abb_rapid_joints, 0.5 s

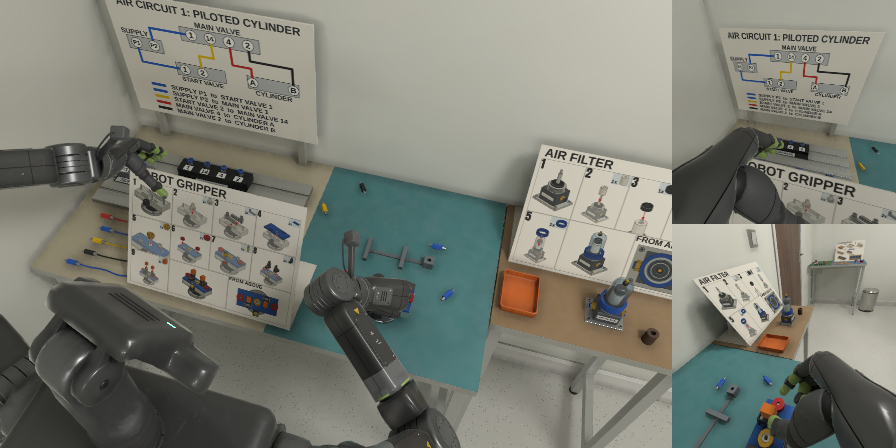R joints 34 21 -45 108 -16 -112 132, 516 -204 160, 66 4 -75, 5 -100 -1, 16, tips 15 25 124, 15 68 125, 6 43 74, -10 40 66, -22 39 60. L joints -30 130 13 111 65 -19 116, 532 304 323, 29 -51 -81, -87 -50 0, 96, tips 15 12 123, 21 -106 124, 4 -106 125, -13 -107 122, -28 -104 102. Torso joints 380. Base. Camera -153 -277 1159, 61 18 -77, 29 -96 0
T_ROB_R: MoveAbsJ [33.5,21.5,-45.2,108.0,-16.2,-111.6,131.9], vmax, fine, tool0;
T_ROB_R: g_MoveTo 15.6;
T_ROB_R: Set_thumb [14.7,25.2,124.3];
T_ROB_R: Set_index [15.4,68.3,125.1];
T_ROB_R: Set_middle [6.5,43.4,73.9];
T_ROB_R: Set_ring [-10.0,40.1,65.9];
T_ROB_R: Set_little [-21.6,39.4,59.7];
T_ROB_L: MoveAbsJ [-29.7,130.4,13.5,110.5,64.8,-19.4,115.9], vmax, fine, tool0;
T_ROB_L: g_MoveTo 96.0;
T_ROB_L: Set_thumb [15.0,12.0,123.1];
T_ROB_L: Set_index [21.1,-105.7,124.2];
T_ROB_L: Set_middle [4.0,-106.2,125.3];
T_ROB_L: Set_ring [-12.5,-106.9,121.5];
T_ROB_L: Set_little [-28.1,-104.4,102.2];
Set_torso [379.8];
Set_base [0.0,0.0,0.0];

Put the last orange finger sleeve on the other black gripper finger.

T_ROB_R: MoveAbsJ [18.3,42.3,-50.5,122.4,-9.6,-79.4,128.8], vmax, fine, tool0;
T_ROB_R: Set_thumb [14.8,25.1,124.3];
T_ROB_R: Set_index [15.3,68.5,125.1];
T_ROB_R: Set_middle [6.4,43.3,73.9];
T_ROB_R: Set_ring [-10.1,40.1,65.7];
T_ROB_R: Set_little [-21.4,39.5,59.7];
T_ROB_L: MoveAbsJ [-29.8,130.5,13.5,110.5,64.9,-19.3,115.9], vmax, fine, tool0;
Set_base [-0.1,0.0,0.0];
